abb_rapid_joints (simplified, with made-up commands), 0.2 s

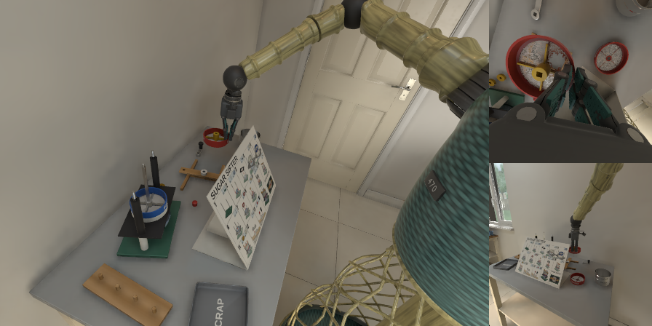R joints 113 57 40 103 -83 -58 -68, 705 -420 196, 0 1 -100, -96 -27 0, 7. Torso joints 795. Base. Camera 488 408 720, 12 -78 -61, -96 -26 14
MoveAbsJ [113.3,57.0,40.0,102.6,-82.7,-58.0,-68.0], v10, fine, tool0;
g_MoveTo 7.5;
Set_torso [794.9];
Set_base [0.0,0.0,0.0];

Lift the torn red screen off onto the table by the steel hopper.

MoveAbsJ [110.8,60.2,38.9,100.2,-84.5,-55.9,-72.2], v400, fine, tool0;
g_MoveTo 0.0;
